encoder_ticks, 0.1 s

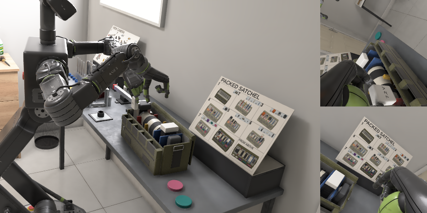R joints 112 87 -80 121 87 -74 27, 421 -350 364, 17 3 -98, 97 17 17, 41, tips 15 8 124, 15 85 126, 6 44 74, -10 41 66, -22 39 59. L joints 90 23 -82 118 66 -66 14, 409 -60 237, 33 6 -94, -20 98 -1, 20, tips 14 -22 124, 14 -70 125, 6 -45 63, -10 -43 56, -22 -42 51. Torso joints 428. Base. Camera 47 -1479 814, 30 87 -38, 95 -28 12
3323,3036,1137,3428,3040,1204,2354,41,15,8,124,15,85,126,6,44,74,-10,41,66,-22,39,59,3069,2313,1117,3386,2797,1299,2207,20,14,-22,124,14,-70,125,6,-45,63,-10,-43,56,-22,-42,51,428,0,0,2048

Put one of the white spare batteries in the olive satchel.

3324,3037,1137,3428,3040,1204,2354,42,15,8,124,15,86,126,6,44,74,-10,41,65,-21,39,59,3026,2313,1085,3392,2733,1317,2219,5,15,-40,120,17,-52,120,6,-44,63,-11,-43,55,-22,-42,51,428,0,0,2048
